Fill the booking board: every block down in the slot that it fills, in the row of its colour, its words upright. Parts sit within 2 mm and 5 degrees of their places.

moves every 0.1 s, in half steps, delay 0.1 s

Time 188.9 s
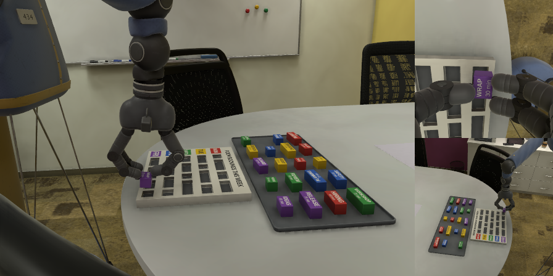C518 R464574424488599507401488494017t500479658i515518660m485518660e413445342

R500502510
R501510508500498502500
R499516504e503522496
R498516502502500500500e497530495
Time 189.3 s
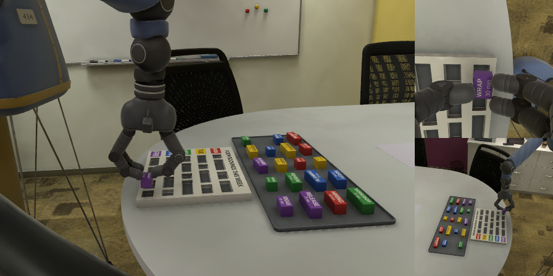C518 R464575425487599507401488493017t500479658i515518660m485518660e415446343

R498514502e491530490
R500508502e498518498
R500506502e500512500
R500502500
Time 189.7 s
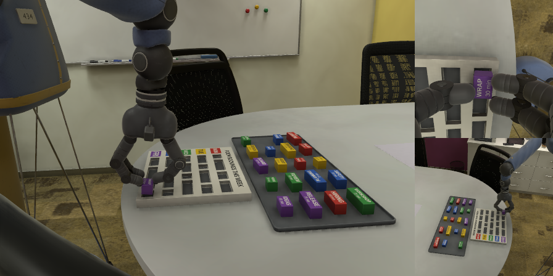C518 R464579425487599508401487493017t500479658i515518660m485518660e415450342

R500502500498500498500
R498504502495500493500
R493506505492500488500
R493506505490500486500
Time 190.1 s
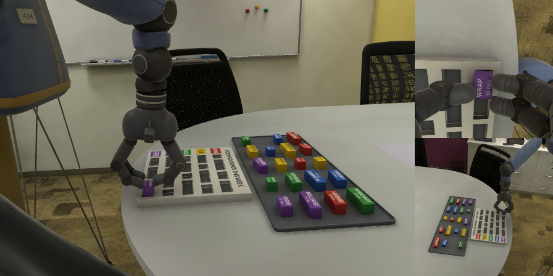C518 R464580425489599506401489493017t500479658i515518660m485518660e415451342

R493506505490500486500
R495500505494500489500
hold
hold
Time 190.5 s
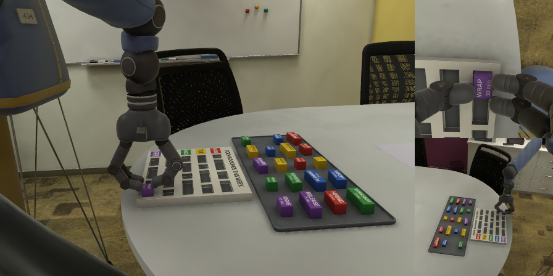C518 R464581426498600500400498494017t500479658i515518660m485518660e415451342

hold
R500498502i500498500
Rt500501500i500499500m500499500
R498498502t500499500i500501500m500501500
R498496502t500497500i500503500m500503500
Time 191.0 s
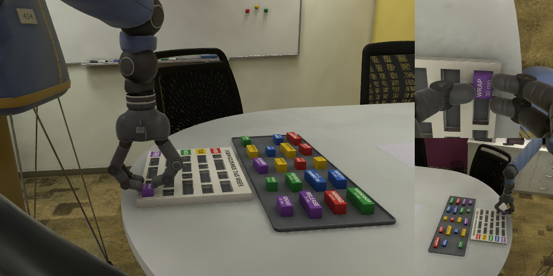C518 R464581426498600500400498494017t500479659i515518660m485518660e415451342

R498486502
R504474501i500504500m500505500
R529468495t500498500i500504500m500504500
R557468487e514482513
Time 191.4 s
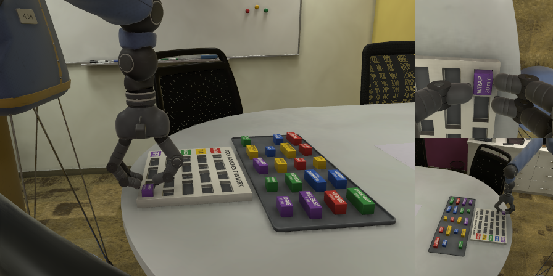C518 R465578425498600500400498494024t500476658i515521660m485522660e414450342

R582478481500502500500e525482518
R595490479
R599498476500502500500
R599498476498504498500
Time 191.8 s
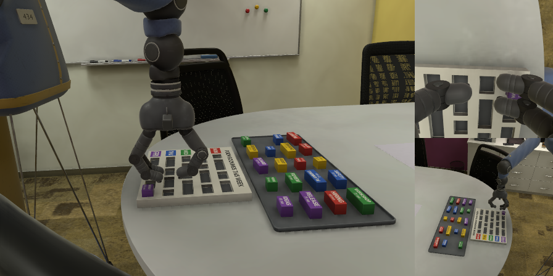C518 R482575421498600500400498495027t500475659i515524660m485524661e421447346

R599496476e542496527
R599496476e544494530
R599496476501502496500e543496532
R599498476501504496500
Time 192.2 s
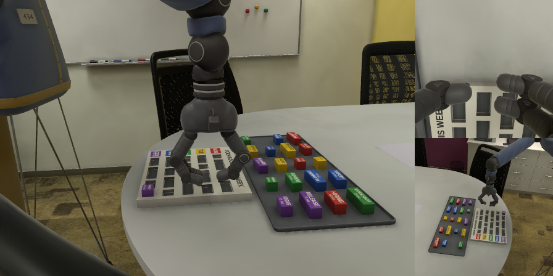C518 R501575416498600500400498496027t500475659i515524660m485524661e428446351

R599498476
R599498476498502498500
R591500479498502498500e550504541
R578504483e544504538
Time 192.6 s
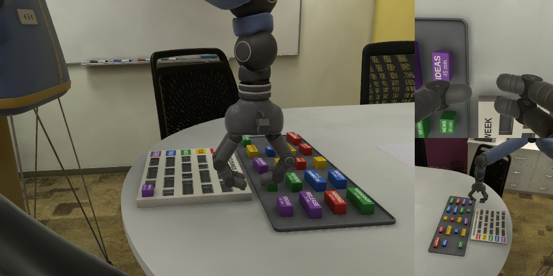C518 R525575410498600501400499498027t500475659i515524660m485524661e441446361

R553508489
R527512494
R508508499
R500502500
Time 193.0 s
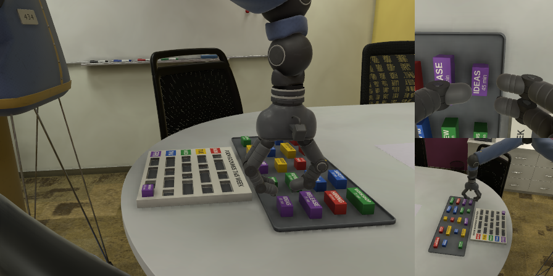C518 R535577407499600500400499499027t500475659i515524660m485524661e445447364

hold
hold
R499510506
R499522508
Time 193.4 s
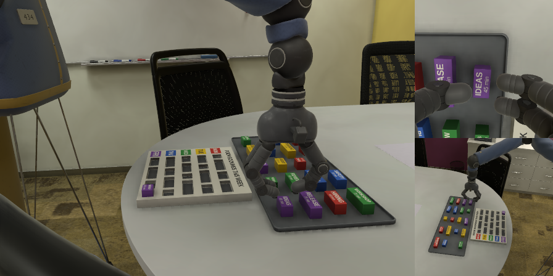C518 R535578407500600500400500499027t500475659i515524660m485524661e446447364

R499524508
R499516504t500506500i500495500m500495500
R498508502t500507500
R498504502i500495500m500494500
